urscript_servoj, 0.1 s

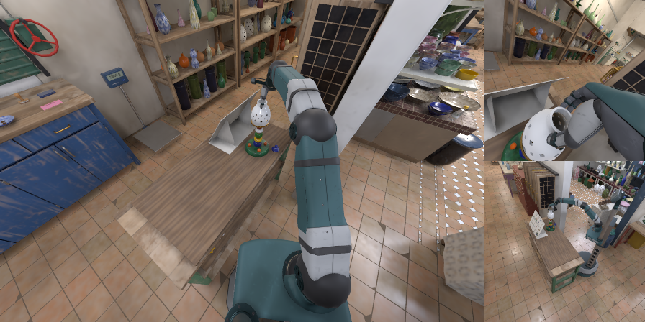R joints -11 46 52 43 16, 790 167 376, 1 17 -98, 100 -3 0, 54, tips 15 12 124, 21 80 125, 4 81 125. Torso joints 681. Base. Head 7 52. Camera 15 182 847, 61 7 -79, 12 -99 0
servoj([-0.1931, 0.8033, 0.9163, 0.7548, 0.2834])
rq_move(112)
set_thumb([0.015, 0.012, 0.124])
set_index([0.021, 0.080, 0.125])
set_middle([0.004, 0.081, 0.125])
set_torso([0.681])
set_base([0.000, 0.000, 0.0000])
set_head([0.1186, 0.9030])

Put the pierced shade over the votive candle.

servoj([-0.1930, 0.8030, 0.9172, 0.7546, 0.2833])
rq_move(86)
set_thumb([0.015, 0.008, 0.124])
set_index([0.021, 0.087, 0.125])
set_middle([0.004, 0.086, 0.125])
set_base([0.000, 0.000, 0.0001])
